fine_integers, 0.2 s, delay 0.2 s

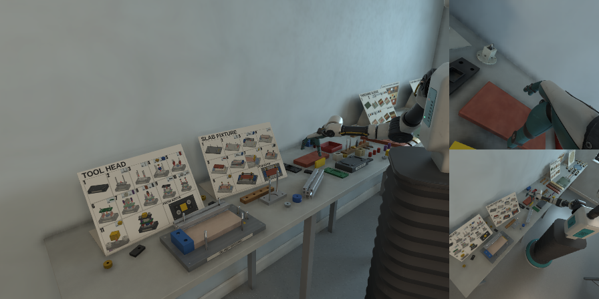R 463 -597 60, 9 -5 -100, 87 -49 10, 96, tips 15 -12 123, 24 105 124, 6 106 126, -10 40 66, -21 39 60. Base. Camera 304 1020 664, 37 -86 -35, -92 -38 -4
46267,-59690,6009,26361,15470,773,9600,1491,-1211,12301,2403,10546,12437,598,10611,12567,-981,4006,6596,-2105,3894,5956,0,0,0

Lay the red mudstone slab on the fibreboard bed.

46090,-59713,2517,26360,15473,767,9600,1497,-1228,12351,2400,10575,12467,595,10627,12565,-984,4023,6565,-2076,3887,5963,-1,-5,1
